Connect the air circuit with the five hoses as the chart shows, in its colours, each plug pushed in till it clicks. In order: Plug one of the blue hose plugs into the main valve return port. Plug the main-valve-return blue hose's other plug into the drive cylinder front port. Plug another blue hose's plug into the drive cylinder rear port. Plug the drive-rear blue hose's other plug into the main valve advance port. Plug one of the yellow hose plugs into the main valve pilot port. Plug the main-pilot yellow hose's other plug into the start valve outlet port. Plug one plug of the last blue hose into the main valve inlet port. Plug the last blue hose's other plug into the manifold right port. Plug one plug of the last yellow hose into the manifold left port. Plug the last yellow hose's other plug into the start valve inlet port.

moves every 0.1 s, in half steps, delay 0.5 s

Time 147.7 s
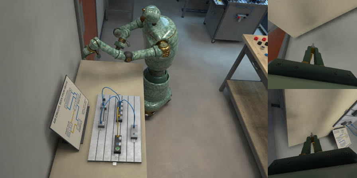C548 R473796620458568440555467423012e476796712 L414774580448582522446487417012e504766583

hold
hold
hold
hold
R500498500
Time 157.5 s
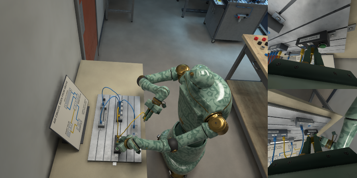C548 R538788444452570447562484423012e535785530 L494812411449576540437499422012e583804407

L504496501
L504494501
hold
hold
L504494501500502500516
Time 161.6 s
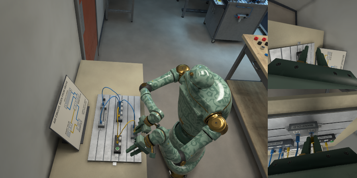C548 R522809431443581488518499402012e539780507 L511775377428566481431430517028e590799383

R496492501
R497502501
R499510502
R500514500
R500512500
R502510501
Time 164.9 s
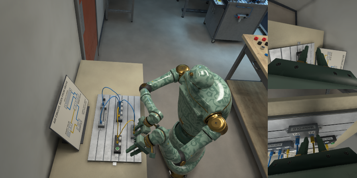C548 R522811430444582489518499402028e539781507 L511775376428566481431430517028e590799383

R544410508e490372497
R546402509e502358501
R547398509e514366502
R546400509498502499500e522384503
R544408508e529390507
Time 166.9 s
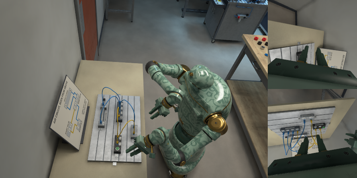C548 R545765435444582488518498402028e544726507 L511775376428566481431430517028e590799383

hold
hold
hold
hold
hold
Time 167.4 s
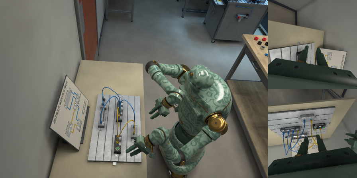C548 R545765435444582488518498402028e544726507 L511775376428566481431430517028e590799383

done
